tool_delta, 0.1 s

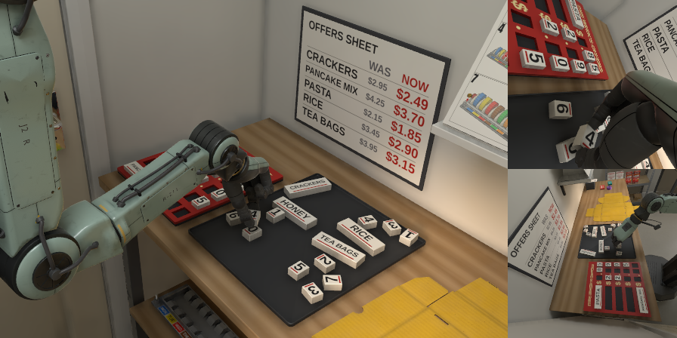R 13 717 965, 27 96 -5, 22 -1 97, 17, tips 19 31 149, 20 81 150, 8 53 86, -13 48 77. Camera 775, 1 53 85, 100 -2 0

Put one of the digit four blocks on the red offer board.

R519534495503500516496t500503500i500498499m500500500r500500500
